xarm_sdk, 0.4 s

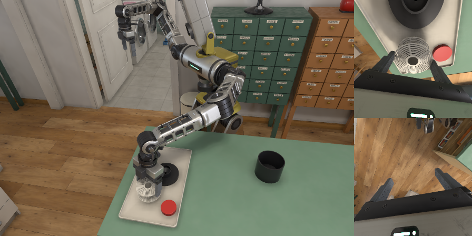R 319 -338 307, 0 0 -100, 0 100 0, 110. L 604 365 74, 13 2 -99, -26 96 -2, 91. Base. Camera 785 892 816, -41 -67 -62, -83 55 -4
right.set_servo_cartesian([319.5, -338.4, 307.4, -180.0, 0.0, -179.9])
right.set_gripper_position(850)
left.set_servo_cartesian([603.9, 364.6, 73.5, -179.0, 7.7, -164.7])
left.set_gripper_position(702)
base.move(0.0, 0.0, 0.0)

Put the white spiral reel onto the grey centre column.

right.set_servo_cartesian([319.3, -338.7, 307.1, -180.0, 0.0, -179.9])
left.set_servo_cartesian([554.8, 297.5, 113.6, -174.7, 2.3, -166.0])
left.set_gripper_position(618)
base.move(-0.2, 0.0, 0.0)
